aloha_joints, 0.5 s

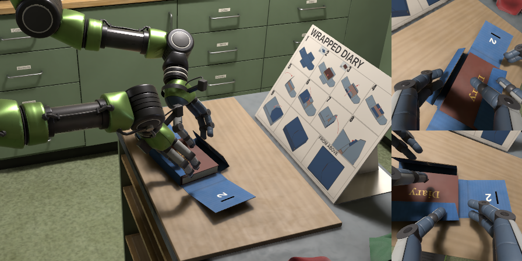R joints -11 -11 97 36 -68 55, 481 -96 64, 57 2 -82, 36 -90 23, 42, tips 0 -30 146, 12 29 147, -12 29 146. L joints -7 13 66 55 -92 32, 544 9 67, 31 -50 -81, -75 -65 11, 50, tips 0 34 145, 12 -33 146, -12 -33 147. Torso joints 817. Base. Camera 214 -1104 799, 24 82 -52, 96 -26 3
[-0.124, 0.225, 1.155, 0.967, -1.605, 0.554, 0.39, 0.000, 0.034, 0.145, 0.012, -0.033, 0.146, -0.012, -0.033, 0.147, -0.188, -0.198, 1.702, 0.628, -1.195, 0.965, 0.33, 0.000, -0.030, 0.146, 0.012, 0.029, 0.147, -0.012, 0.029, 0.146, 0.817, 0.000, 0.000, 0.000]

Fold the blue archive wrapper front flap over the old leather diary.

[-0.104, 0.393, 0.829, 1.041, -1.588, 0.463, 0.38, 0.000, 0.035, 0.146, 0.012, -0.033, 0.146, -0.012, -0.029, 0.146, -0.192, -0.196, 1.685, 0.617, -1.188, 0.964, 0.37, 0.000, -0.035, 0.146, 0.012, 0.028, 0.146, -0.012, 0.029, 0.147, 0.817, 0.000, 0.000, 0.000]
